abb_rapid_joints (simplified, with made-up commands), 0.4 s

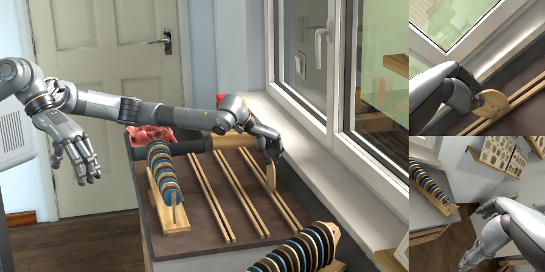R joints 80 61 -42 90 -111 92 -139, 605 -134 1208, 0 0 -100, 100 0 0, 96, tips 17 -13 122, 29 106 123, 6 107 125, -18 107 121. L joints 17 65 -8 73 35 -59 46, 583 679 935, 5 8 -100, -70 -71 -9, 5, tips 17 -37 124, 25 -58 125, 6 -58 124, -13 -41 66. Torso joints 662. Base. Camera 1608 -945 1727, -58 73 -34, 79 61 -5
T_ROB_R: MoveAbsJ [80.1,61.0,-41.9,90.1,-111.0,92.0,-139.0], v10, fine, tool0;
T_ROB_R: g_MoveTo 96.0;
T_ROB_R: Set_thumb [16.8,-12.7,121.9];
T_ROB_R: Set_index [29.1,106.0,123.5];
T_ROB_R: Set_middle [5.6,107.0,124.6];
T_ROB_R: Set_ring [-18.0,106.8,121.1];
T_ROB_L: MoveAbsJ [16.6,64.7,-8.2,72.6,35.1,-59.4,45.5], v10, fine, tool0;
T_ROB_L: g_MoveTo 4.8;
T_ROB_L: Set_thumb [17.1,-36.7,123.7];
T_ROB_L: Set_index [24.5,-58.3,124.7];
T_ROB_L: Set_middle [5.6,-57.7,124.4];
T_ROB_L: Set_ring [-13.1,-40.5,66.4];
Set_torso [661.8];
Set_base [0.0,0.0,0.0];

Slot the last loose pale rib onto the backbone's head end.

T_ROB_R: MoveAbsJ [80.0,61.1,-41.9,90.2,-111.0,92.0,-139.0], v10, fine, tool0;
T_ROB_L: MoveAbsJ [16.6,65.8,-7.2,74.1,36.0,-61.2,45.2], v40, fine, tool0;
T_ROB_L: g_MoveTo 0.0;
T_ROB_L: Set_thumb [18.9,-52.5,118.2];
T_ROB_L: Set_index [23.3,-49.6,122.1];
T_ROB_L: Set_middle [5.6,-50.1,121.8];
T_ROB_L: Set_ring [-13.3,-40.6,66.0];
